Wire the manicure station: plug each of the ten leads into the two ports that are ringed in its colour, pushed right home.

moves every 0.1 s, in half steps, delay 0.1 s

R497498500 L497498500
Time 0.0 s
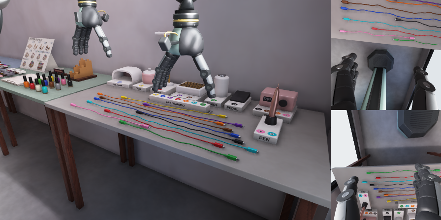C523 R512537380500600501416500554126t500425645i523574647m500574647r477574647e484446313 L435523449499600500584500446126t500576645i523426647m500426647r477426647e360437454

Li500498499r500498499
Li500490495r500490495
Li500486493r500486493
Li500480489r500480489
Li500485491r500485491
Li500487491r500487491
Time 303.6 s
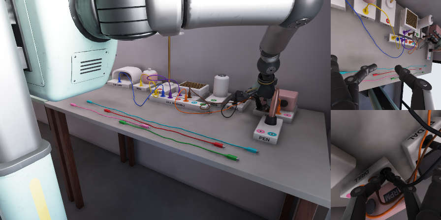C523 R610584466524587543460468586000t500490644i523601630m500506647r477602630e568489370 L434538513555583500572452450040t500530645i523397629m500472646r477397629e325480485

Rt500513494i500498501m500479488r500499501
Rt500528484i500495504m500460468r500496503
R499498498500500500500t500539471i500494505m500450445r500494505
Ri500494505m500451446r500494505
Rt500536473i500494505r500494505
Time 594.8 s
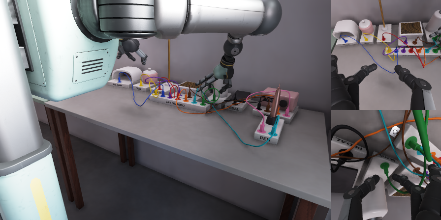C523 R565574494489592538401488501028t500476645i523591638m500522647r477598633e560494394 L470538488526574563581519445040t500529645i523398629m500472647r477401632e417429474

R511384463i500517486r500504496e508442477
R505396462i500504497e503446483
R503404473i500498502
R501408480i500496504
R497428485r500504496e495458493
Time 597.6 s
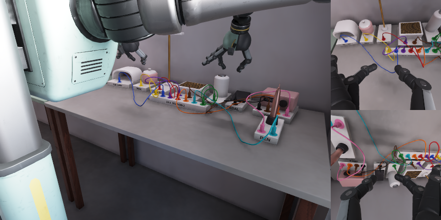C523 R565537446508591542410489541040t500470645i523602630m500528647r477598633e567479344 L470538488526573563581519445040t500529645i523398629m500472647r477401632e417429474

R491496428503518498500
R492496447502514499500r500504496
R495496462500510500500
R497496478
R495498486500500500500
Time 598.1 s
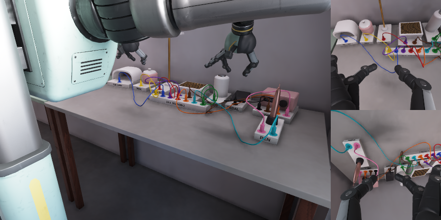C523 R563536428516589543418489555040t500470645i523602630m500528647r477597634e564483327 L470538488526573563581519445040t500529645i523398629m500472647r477401632e417429474

Rr500504497
hold
hold
R497498500r500504496
hold
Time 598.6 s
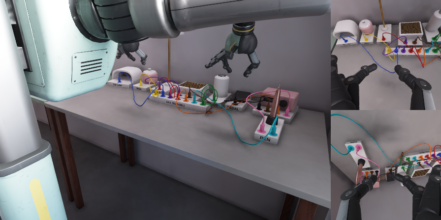C523 R563536426516589543418488555040t500470645i523602630m500528647r477599632e563484326 L470538488526573563581519445040t500529645i523398629m500472647r477401632e417429474

Rr500504497
Rr500503498
Rr500504497
Rr500501499
hold
hold
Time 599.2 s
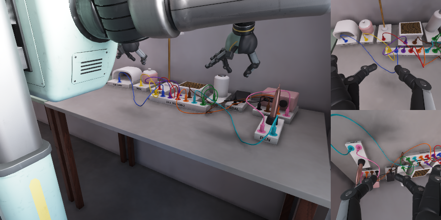C523 R563536426516589543418488555040t500470645i523602630m500528647r477602630e563484326 L470538488526573563581519445040t500529645i523398629m500472647r477401632e417429474

hold
hold
hold
hold
hold
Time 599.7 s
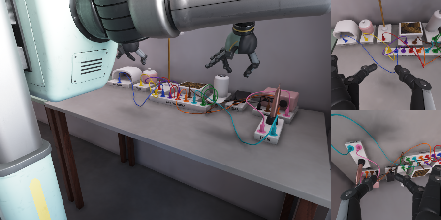C523 R563536426516589543418488555040t500470645i523602630m500528647r477602629e563484326 L470538488526573563581519445040t500529645i523398629m500472647r477401632e417429474

done
